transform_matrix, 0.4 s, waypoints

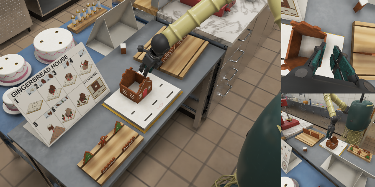R 769 15 133, 38 2 -92, 5 -100 0, 24. Camera 65 692 1082, 48 -44 -76, -68 -73 -1
matrix: 0.923 0.046 0.382 0.769 0.043 -0.999 0.016 0.015 0.382 0.001 -0.924 0.133; gripper: 0.024

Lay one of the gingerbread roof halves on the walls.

matrix: 0.842 -0.430 0.326 0.779 -0.401 -0.903 -0.156 -0.029 0.361 0.000 -0.933 0.154
